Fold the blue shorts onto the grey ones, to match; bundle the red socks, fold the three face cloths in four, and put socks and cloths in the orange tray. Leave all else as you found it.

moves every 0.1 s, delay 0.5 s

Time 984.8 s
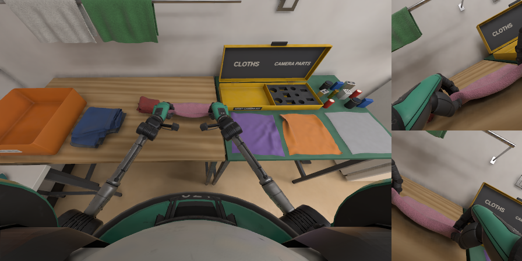C557 R520630360477583551500448585001t513536624i517553626m504551625r488549620l473553609e569601238 L470630360522583550500552414001t515457623i520441625m504441625r487448621l473444609e427600235 E500554

R500503495 L501504494501500500500
hold
L500501500r500499500
hold
R500500500
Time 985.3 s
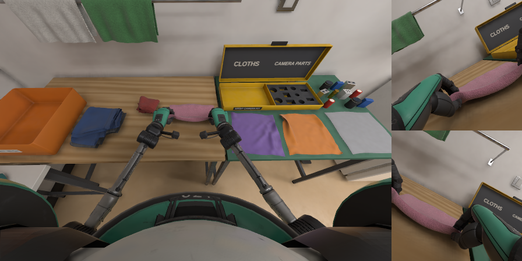C557 R520633356478581554501445584001t513536624i517553626m504551625r488549620l473553609e568601232 L470633355522581554500555417001t515457623i520441625m504441625r487448621l473444609e430601230 E500554

Lr501500500
R500500500499500500500l499500500 L500499500499500500500i500512496
R500499499496500500500t503516494i503492496m500500498r500507501l498506501 L500499499496500500500t501492496i500505498m500501499r500495501l499495501
R500499499493500499500t502498499i504508500m500513500r500512501l498515501 L500500499493500500500t500509501i500494500m500492500r499487501l500490501
R500500498491501499500t502486500i502518500m500522501r500522501l500518500 L500500499491500501500t499520501i500487500m500487500r500484501l500484500
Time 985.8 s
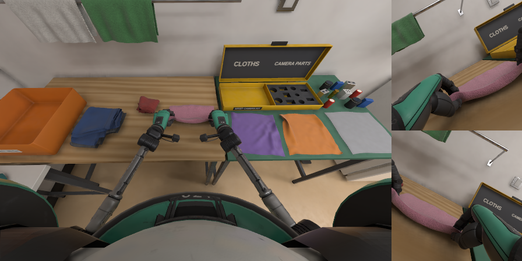C557 R520634355478581555500444583001t513536624i517553626m504551625r488549620l473553609e567601231 L471634354522581554500556417001t515457623i520441625m504441625r487448621l473444609e430601229 E500554

R500500497490501499500t501483501i502518500m500519500l500512500 L500499498491500501500t500522502i500486501m500487501r500488500l500490500
R500500497490500499500t500485501i501514500l501508499 L500499498490500501500t500516501m500492500r500490500l500492499e486495512
R500499498489499499500t500494500i501505499m500503499r500504500l500505499 L499499498489500500500t500506500i500497500m500498500l500495500
R501499498488500500500t500499500 L499499498489500500500t500501500
R501499498488500500500t500501500i500499500 L499500498488500500500
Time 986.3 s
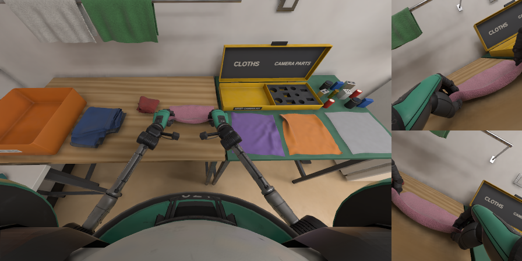C557 R520634354479585548501451587012t515534624i520560626m504562625r488561621l471565610e571601235 L471634354522586547500548412014t515464623i521436625m504434625r487437622l473435610e427600232 E500554

R500499497489500500500l500501500 L499499498488500500500
R500499497489500500500 L499499497489500500500
R501499497490500500500 L499499496490500500500
R502499496490500500500 L499499496491500500500
R502499495491500500500 L499499495491500500500
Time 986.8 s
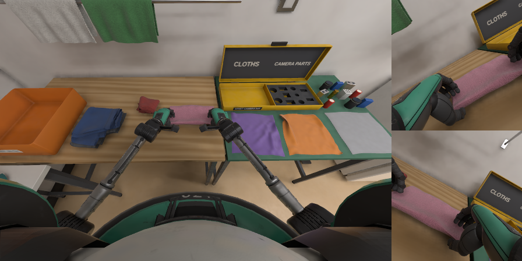C557 R521634352479593529501470595038t515520625i521573625m504573625r488573621l472574609e576599241 L470634352521593529500530405037t515479624i521427625m504427625r487427622l473425610e421598238 E500554

R501499494492500500500 L499499494491500500500
R501498494493499500500 L499498494492500500500
R501498494493499500500 L498498494494500500500
R502499494494500500500 L498499495495500500500
R501499494495500500500 L499499495495500500500
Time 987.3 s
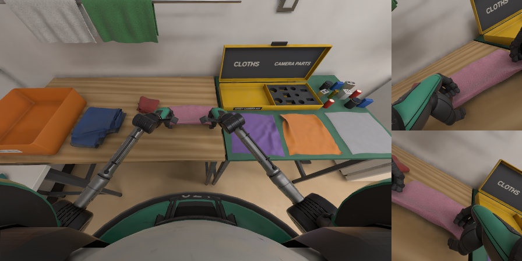C557 R521634349479597512501488599037t515521625i521572625m504573625r488573621l472575609e577598247 L470634349521597512500512401037t515479624i521427625m504428625r487427622l473425610e419596244 E500554

R501499494496500500500 L499499494496500501500
R501499494497500500500 L499499494496500500500
R501499494497500500500 L499500494497500500500
R501499495497500499500 L499499495497500500500
R501499495 L499499495
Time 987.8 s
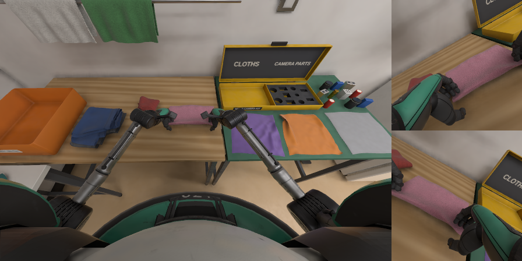C557 R522634346479598501500499600037t515521625i521572625m504573625r488573621l472575609e577597248 L469634346522598501500501400037t515479624i521427625m504427625r487427622l473425610e419596246 E500554

R501499495499500500500 L498498495499500500500
R502497495e506499499 L498496495
R502493496 L499493496
R501489496501500500500 L499490496501500500500
R501486497502500500500 L499486496502500500500
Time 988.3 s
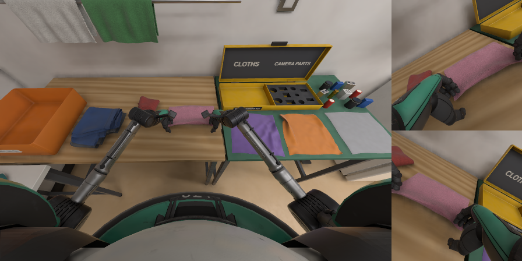C557 R522633342480598496500504600037t515521625i521572625m504573625r488573621l472575609e578597248 L469633343521598496500495400037t515479624i521427625m504427625r487427622l473425610e418596246 E500554

R502483496503500500500 L498483496503500500500
R502483497503500500500 L498483497504500500500
R501489498502500500500 L499489499
hold
hold
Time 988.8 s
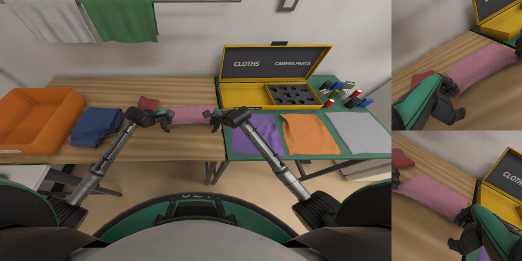C557 R523629340479598497500503600037t515521625i521572625m504573625r488573621l472575609e580596247 L468629340521598497500497400037t515479624i521427625m504427625r487427622l473425610e416595244 E500554

hold
R500499502500496499500t500497500i500503500m500503500r500504500l500503500 L499498500501500500500
R501498504500492499500t500492500i500508500m500507500r500508500l501506500 L497496501502500500500
R501497505500490499500 L496495502503500500500
R501498506500489499500l500505500 L496494502503500500500
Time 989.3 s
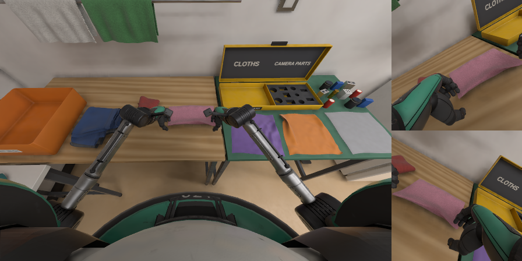C557 R523624339479598500500500600037t515521625i521572625m504573625r488573621l472575609e581596246 L467624340521598500500500400037t515479624i521427625m504427625r487427622l473425610e415595243 E500554

R501497507501488498500 L496493502503500500500
R502497506501487498500 L496493503504500500500
R502497507500486498500 L495493503504500500500
R501497508500486499500 L495492503504500500500
R501498508501485499500 L496491503505500500500
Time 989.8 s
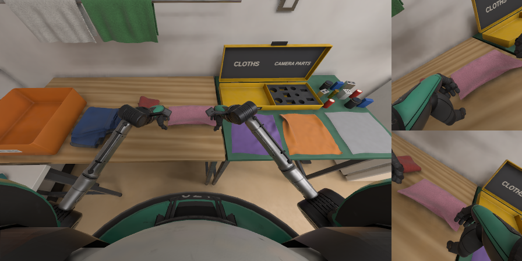C557 R524624342481598497487500599051t515514625i521580625m504580625r488580621l473581609e584594250 L466622341521598504500504400037t515479624i521427625m504427625r487427622l473425610e414594242 E500554

R501498508501484498500 L496491503505500500500
R501498509502484498500 L496491502505500500500
R500498509502484498500 L497491502505500500500
R500499509501483498500 L498491502506500500500
R500499509501483499500 L498490503506500500500
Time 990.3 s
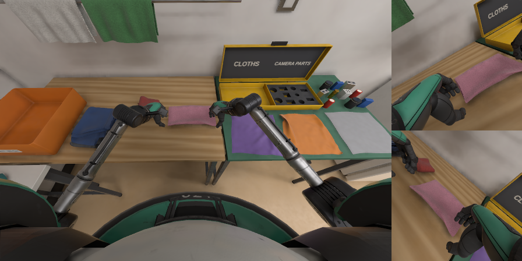C557 R525623345486599494462500592052t515513625i521580625m504580625r488580621l473583609e587590256 L464618343521597511500512401037t515479624i521427625m504427625r487427622l473425610e412594240 E500554

R500500510502483499500 L498490503506500500500
R500500510502483499500 L498490502506500500500
R499500510502483499500 L498490502506500500500
R499500509502483499500 L498489502506500500500
R499501509502483500500 L498490502506500500500
